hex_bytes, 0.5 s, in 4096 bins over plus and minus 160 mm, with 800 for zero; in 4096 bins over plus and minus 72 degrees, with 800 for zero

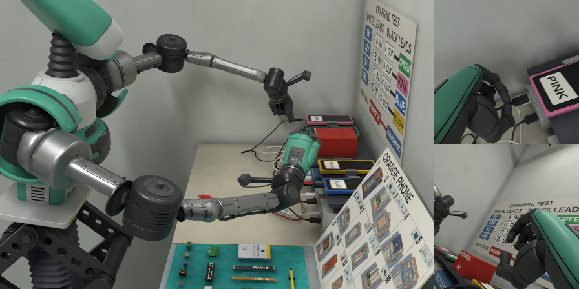R 208 504 1267, 38 30 88, 15 -95 26, 7, tips 17 31 106, 18 63 107, 6 43 74, -10 40 66, -21 39 60. L 241 597 1732, 33 94 6, 2 6 -100, 0, tips 17 -37 107, 20 -52 109, 7 -45 62, -10 -43 55, -22 -42 51. Base. Camera 714, -1 36 93, 100 2 0

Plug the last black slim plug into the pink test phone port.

800800800800800800EE680080080080080080080080080080080080080080080085280681B800800800FFF800800800800800800800800800800800800800800800800800800
